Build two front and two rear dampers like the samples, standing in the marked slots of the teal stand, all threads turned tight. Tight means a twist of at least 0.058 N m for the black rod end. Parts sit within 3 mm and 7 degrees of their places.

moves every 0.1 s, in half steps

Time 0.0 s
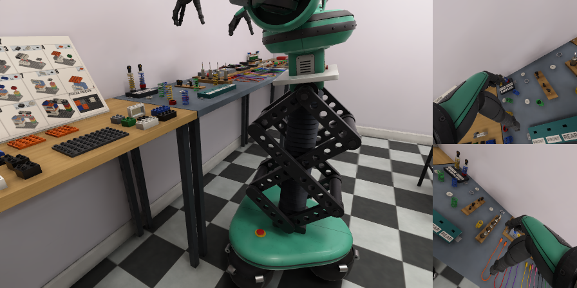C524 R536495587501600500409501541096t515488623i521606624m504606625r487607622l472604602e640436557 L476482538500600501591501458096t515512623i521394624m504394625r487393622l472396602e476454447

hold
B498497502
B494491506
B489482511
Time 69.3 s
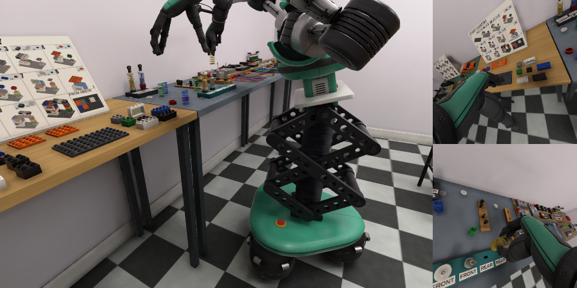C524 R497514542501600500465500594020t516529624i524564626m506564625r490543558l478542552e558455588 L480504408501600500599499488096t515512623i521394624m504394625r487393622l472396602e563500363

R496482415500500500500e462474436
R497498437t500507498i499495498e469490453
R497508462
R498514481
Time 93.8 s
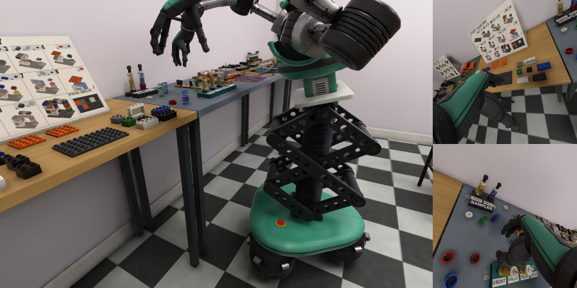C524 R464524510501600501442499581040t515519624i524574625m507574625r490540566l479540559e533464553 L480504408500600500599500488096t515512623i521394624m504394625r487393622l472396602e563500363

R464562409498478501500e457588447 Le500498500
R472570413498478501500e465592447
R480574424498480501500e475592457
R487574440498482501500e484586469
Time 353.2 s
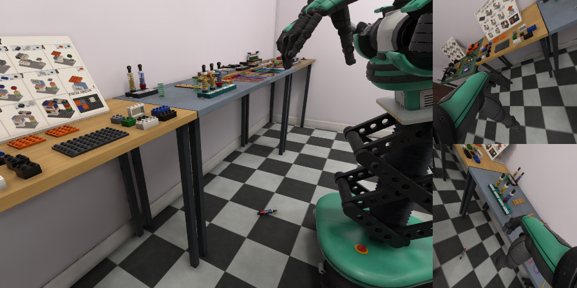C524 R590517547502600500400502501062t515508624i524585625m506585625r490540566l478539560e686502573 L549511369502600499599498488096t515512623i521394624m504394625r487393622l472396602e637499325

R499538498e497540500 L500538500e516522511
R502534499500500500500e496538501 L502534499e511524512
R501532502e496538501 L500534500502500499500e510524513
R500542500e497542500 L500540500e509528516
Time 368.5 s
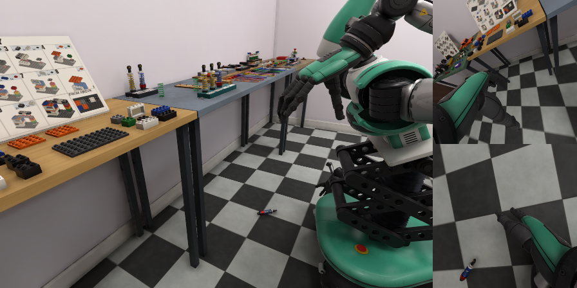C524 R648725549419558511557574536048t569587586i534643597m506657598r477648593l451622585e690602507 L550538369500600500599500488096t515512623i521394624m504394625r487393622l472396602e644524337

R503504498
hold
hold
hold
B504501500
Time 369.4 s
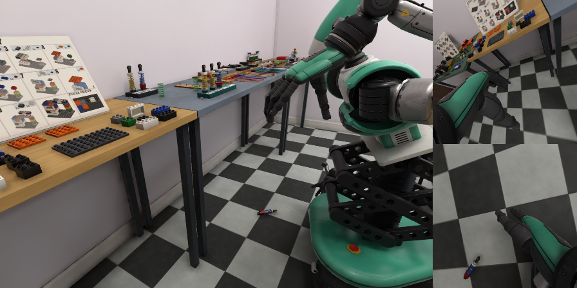C524 R641726549419557512557574535048t569587586i534643597m506657598r477648593l451622585e682602507 L543537370500600500599500488096t515512623i521394624m504394625r487393622l472396602e637524337

B538510500
B542511500
R500498500 B544511500
B545510500
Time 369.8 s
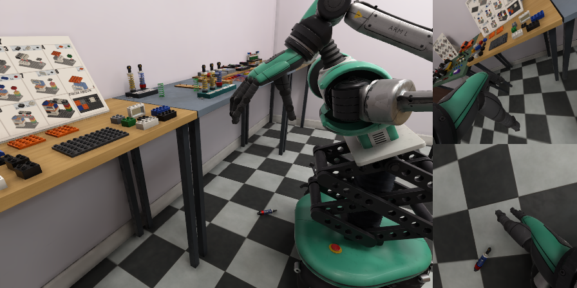C524 R621725550419558512558574535048t569587586i534643597m506657598r477648593l451622585e664602508 L522538371500600500599500488096t515512623i521394624m504394625r487393622l472396602e620524338

B543510500
B541510501
B536509501
B531507500
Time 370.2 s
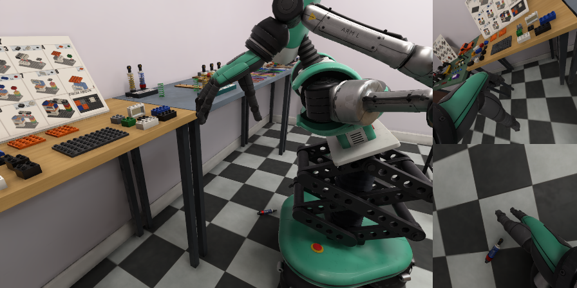C524 R605725552419558511558574535048t569587586i534643597m506657598r477648593l451622585e646602510 L507538372501600500599499488096t515512623i521394624m504394625r487393622l472396602e602524340

B524505500
B517504500
B508502500
hold
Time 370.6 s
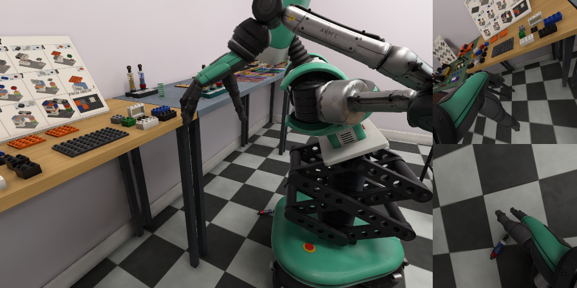C524 R598725552419558511558574535048t569587586i534643597m506657598r477648593l451622585e639602511 L499538373501600500599499488096t515512623i521394624m504394625r487393622l472396602e594524340

hold
hold
hold
hold
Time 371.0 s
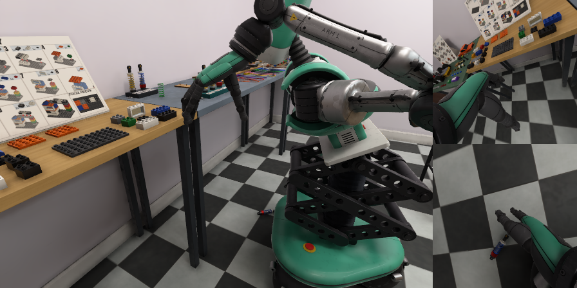C524 R598725552419558511558574535048t569587586i534643597m506657598r477648593l451622585e639602511 L499538373501600500599499488096t515512623i521394624m504394625r487393622l472396602e595524340

hold
hold
R490502497
R478506494
R461510492
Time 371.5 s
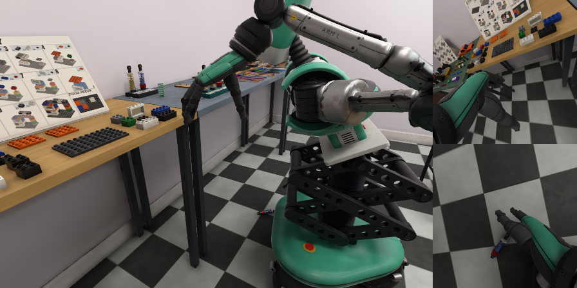C524 R595726552419558511558574535048t569587586i534643597m506657598r477648593l451622585e638603510 L500538373500600500599500488096t515512623i521394624m504394625r487393622l472396602e594524340

R449512489499498498500
R442514486
R440516488
R442518486
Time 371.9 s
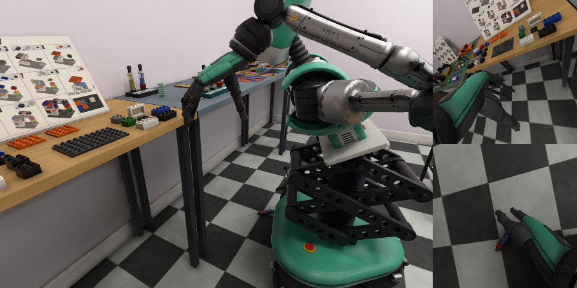C524 R583729549419558511558574535048t569587586i534643597m506657598r477648593l451622585e632606512 L500538373500600500599500488096t515512623i521394624m504394625r487393622l472396602e594524340

R442518486
R442518486
R445516487
R457514490
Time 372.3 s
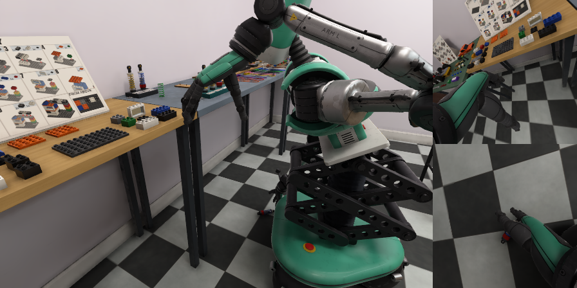C524 R571733546419558510558574535048t569587586i534643597m506657598r477648593l451622585e622610511 L499538373500600500599499488096t515512623i521394624m504394625r487393622l472396602e594524340

R471510495
R485504496
hold
hold
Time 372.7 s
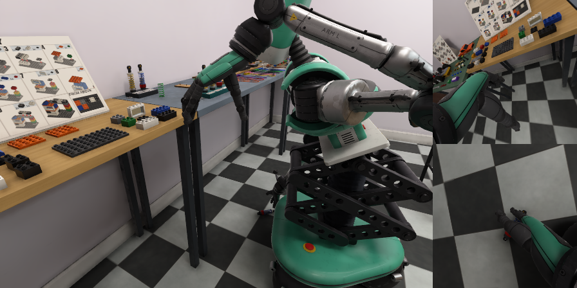C524 R568734546419558510558574535048t569587586i534643597m506657598r477648593l451622585e617611510 L500538373500600500599499488096t515512623i521394624m504394625r487393622l472396602e594524340

hold
R500500500
hold
Re503500510
hold
Re508498524
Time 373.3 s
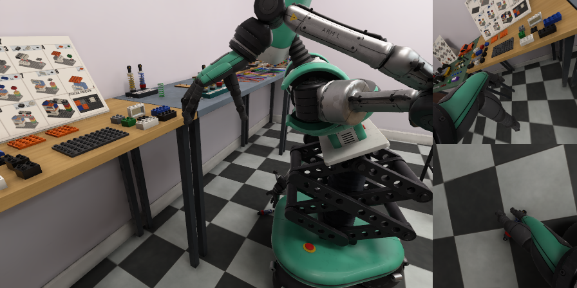C524 R568734546419558511558574535048t569587586i534643597m506657598r477648593l451622585e618611511 L499538373500600500599499488096t515512623i521394624m504394625r487393622l472396602e595524340

R500500500e509498531
Re507496532
Re504496532
Re503496533
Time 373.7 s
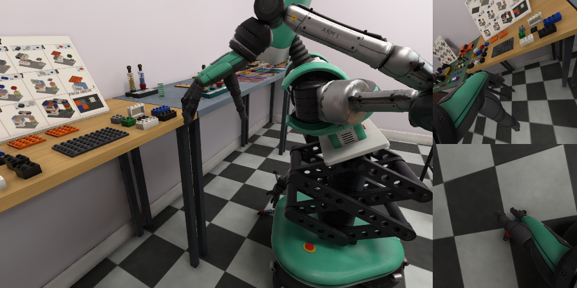C524 R568734546419558511558574535048t569587586i534643597m506657598r477648593l451622585e619611518 L499538373501600500599499488096t515512623i521394624m504394625r487393622l472396602e594524340

Re499496536
R498500501e495496534
R497504502e490500523
R497508502e482504509
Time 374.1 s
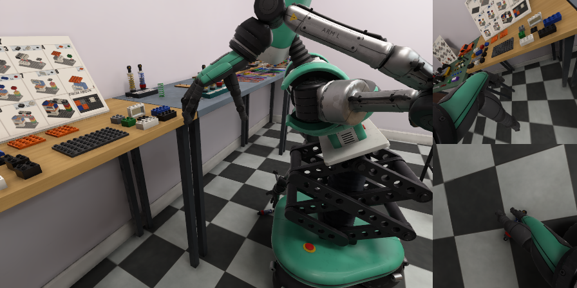C524 R568734546419558511558574535048t569587586i534643597m506657598r477648593l451622585e618610524 L500538373500600500599500488096t515512623i521394624m504394625r487393622l472396602e594524341

R498510501
R497510500
R500512497
R499512498
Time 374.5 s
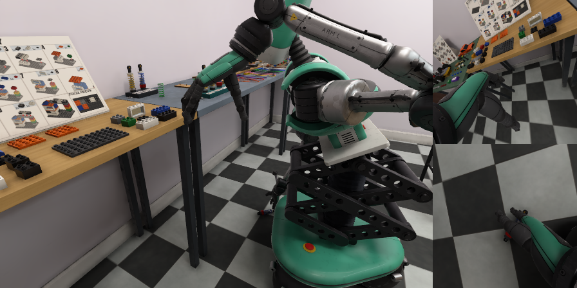C524 R568737546419558510558574535048t569587586i534643597m506657598r477648593l451622585e614611523 L500538373500600500599500488096t515512623i521394624m504394625r487393622l472396602e594524340

R502512499
R500512500
R502514499
R500512500
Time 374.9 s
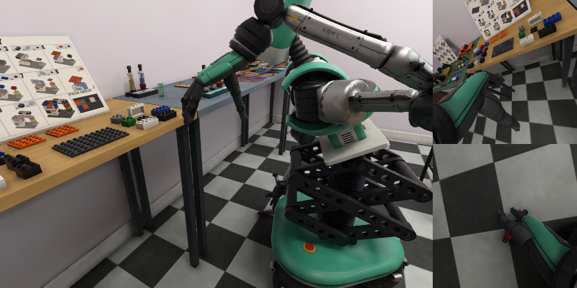C524 R568739546419558510557574535048t569587586i534643597m506657598r477648593l451622585e607612522 L500538373500600500599500488096t515512623i521394624m504394625r487393622l472396602e594524340

R500506503
hold
R502498499
R502498499
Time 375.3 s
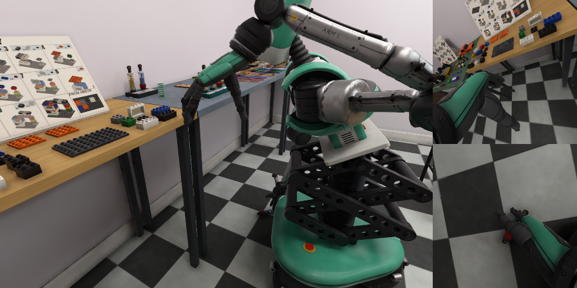C524 R568740546420559510558573535048t569587586i534643597m506657598r478648594l451622585e603613522 L500538373500600500599500488096t515512623i521394624m504394625r487393622l472396602e595524340

hold
hold
Rr499500499
Rm499500499r498500499
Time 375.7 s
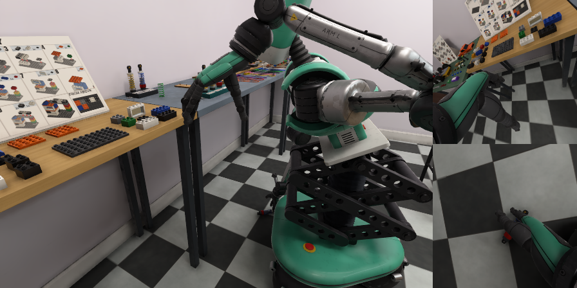C524 R568741546421560510559573535048t569587586i534643597m506657598r478647594l451622585e602613522 L500538372500600500599500488096t515512623i521394624m504394625r487393622l472396602e595524340

Rr498501498
R500492500m499502497
R497490500r498502495
Rm499503495r497503494
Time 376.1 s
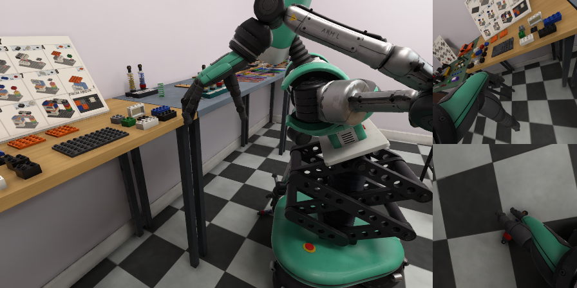C524 R568741546420560510559573535047t569587586i534643597m506656600r478646596l451622585e604613522 L499538373501600500599499488096t515512623i521394624m504394625r487393622l472396602e594524341

Rm499502497r498503495
Rm500501498r500502497
hold
Rr501502498
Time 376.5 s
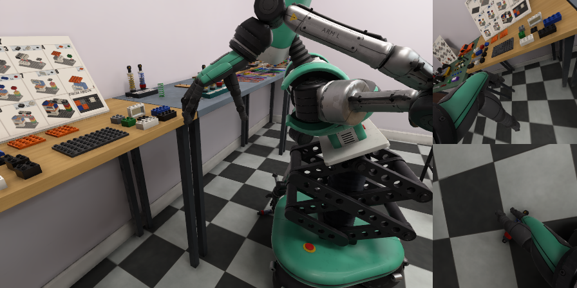C524 R568740546419558510558574535046t569587586i534643597m505654601r477646596l451622585e606612522 L500538373500600500599500488096t515512623i521394624m504394625r487393622l472396602e594524341

hold
hold
R500500500
R500502500
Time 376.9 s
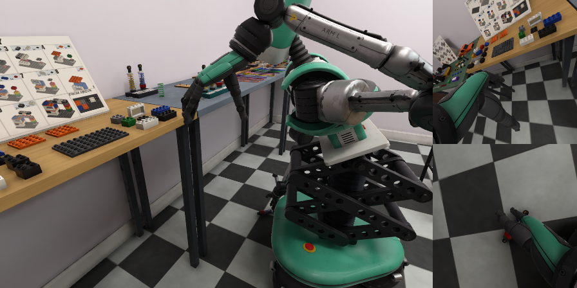C524 R568740546419558510558574535046t569587586i534643597m505654602r477648593l451622585e606612522 L500538373500600500599500488096t515512623i521394624m504394625r487393622l472396602e594524340

hold
hold
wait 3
Rt500501500i500502498m500502497l500501498
Rt498505496i498502498m500502498
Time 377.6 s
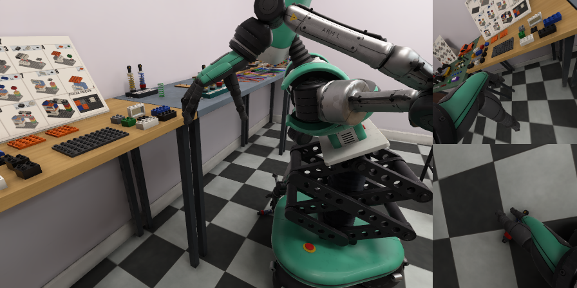C524 R568740546419558510558574535046t569587587i534643597m505654602r477648593l451622585e605612522 L499538373500600500599499488096t515512623i521394624m504394625r487393622l472396602e594524340

Rt496509492i495502498r502499502l501501499
Rt490513490i494499501m499503496r504498502l504502499
Rt489511492i495499501m499500500r505497504l507503498
Rt492507495m499499501r503500500l507501500
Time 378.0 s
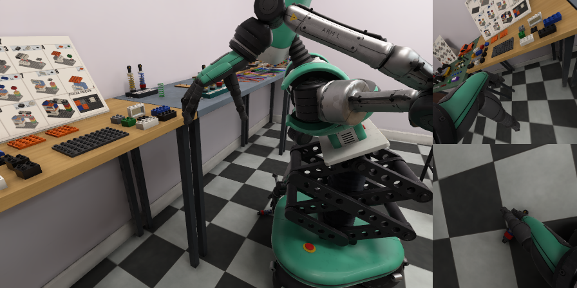C524 R568740546419558510558574535034t561600577i528642598m505656599r480646595l456622585e605612522 L499538373500600500599499488096t515512623i521394624m504394625r487393622l472396602e594524340

Rt494504498i499500500m499499501r503498502l504500500
Ri499500500r503498502l502500500
Rm498499500r503498503l501499500
Ri500500499m498499501r503498502l500502497
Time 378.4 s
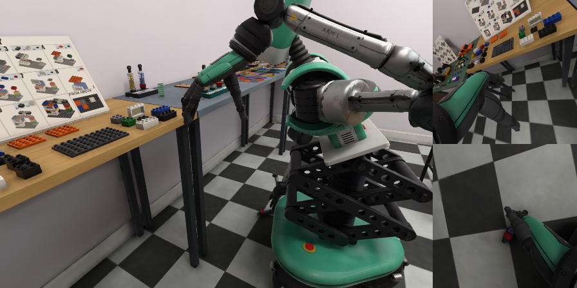C524 R568740546419558510558574535028t556604575i526640601m506654601r481645597l461620589e605612522 L499538373500600500599499488096t515512623i521394624m504394625r487393622l472396602e594524340

Rt501500500m498499501
R503498500i500500499m497499501r503499502
R505498504500500497500i501505494r504499502
R508498504501500494500t498501500i501505494m497500500r504499501
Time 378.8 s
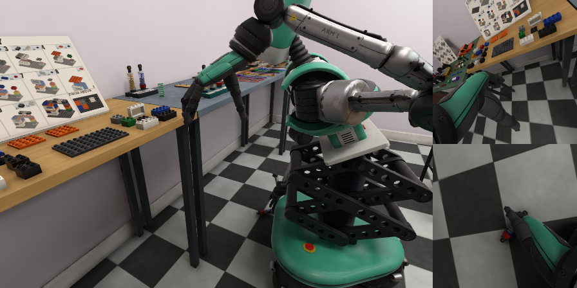C524 R568740546420559510558573535027t556604574i526638603m505652603r481644598l461620589e606612522 L499538373501600500599499488096t515512623i521394624m504394625r487393622l472396602e594524340

R509496506502500493500t499500500r504498502
R510494507502500493500r504500500
R510492507502500493500i500503496m496501499r504501499
R509492508502498493500
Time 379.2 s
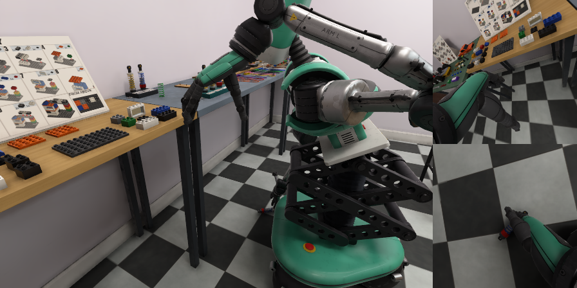C524 R570739547423562511562570536028t555604574i526640601m505653603r482644599l461620589e611612522 L499538373501600500599499488096t515512623i521394624m504394625r487393622l472396602e594524340

R509494508502498493500m496501499
R509494508502500493500r504501499
R508492507502500493500
R510492507502500493500m496500500
